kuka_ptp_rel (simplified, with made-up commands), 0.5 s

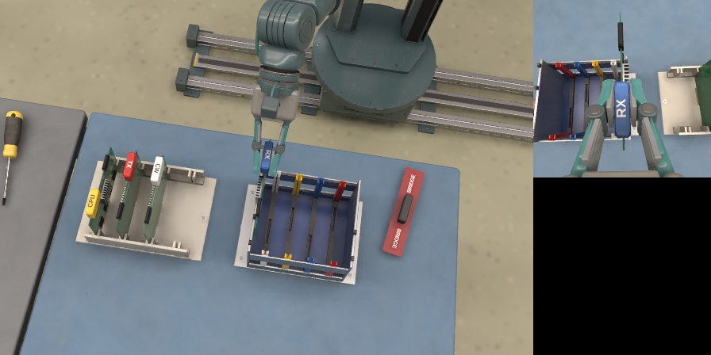R joints 25 104 129 138 20 -61 153, 860 -296 253, 73 0 -68, -1 -100 0, 13. Torso joints 607. Base. Camera 1265 -276 1182, -38 -2 -92, -14 99 4

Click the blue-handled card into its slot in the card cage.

PTP_REL {A1 -6.52, A2 -1.89, A3 -15.9, A4 -16.1, A5 -5.19, A6 3.28, A7 6.14}
GRIP(0.0)
